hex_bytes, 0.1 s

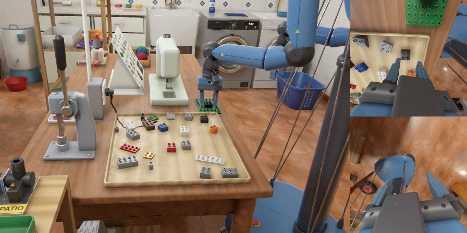R 527 472 1511, 0 100 0, 65 0 76, 94. L 153 515 1188, 0 100 -8, 100 0 -5, 43. Base. Camera 1353, 2 43 90, 100 -4 0

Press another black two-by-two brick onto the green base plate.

8008008008008008000007FD7DA8347FA8557A5898800800800
